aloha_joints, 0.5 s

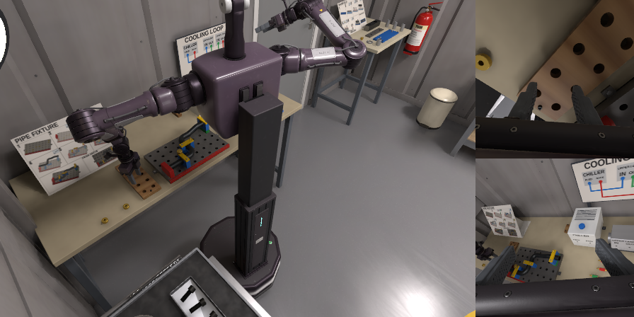R joints 87 125 -60 123 -50 50 -78, 374 -379 567, 62 61 -50, 51 -79 -33, 110. L joints 69 86 -114 107 -48 -10 -28, 285 411 78, -3 -6 -100, 71 -70 2, 48. Torso joints 934. Base. Camera -759 553 1126, 58 -41 -70, -57 -82 0
[1.202, 1.506, -1.982, 1.876, -0.833, -0.168, -0.494, 0.43, 1.514, 2.177, -1.042, 2.145, -0.874, 0.876, -1.366, 1.00, 0.934, 0.000, 0.000, 0.000]

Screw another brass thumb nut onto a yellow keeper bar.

[1.183, 1.753, -2.072, 1.845, -0.696, -0.133, -0.465, 0.43, 1.511, 2.171, -1.039, 2.141, -0.875, 0.873, -1.364, 1.00, 0.933, 0.000, 0.000, 0.000]
